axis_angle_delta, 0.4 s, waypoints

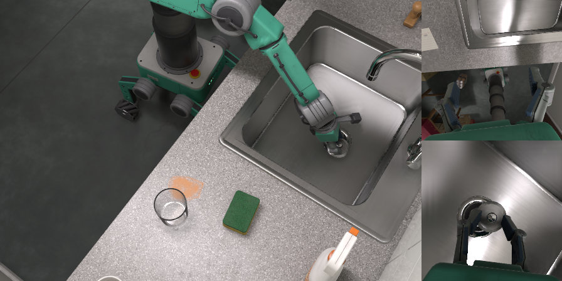R 737 -277 29, 42 13 -90, 29 -96 0, 41. L 471 -55 371, 0 0 -100, 0 -100 0, 116. Camera 736 -965 1403, -23 35 -91, 89 46 -5

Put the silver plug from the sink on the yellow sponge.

right position: 0.2 0.1 -0.5; rotation: 0.24 -0.97 -0.09 0.3
left position: 0.0 0.0 0.0; rotation: -0.78 -0.62 0.05 0.1
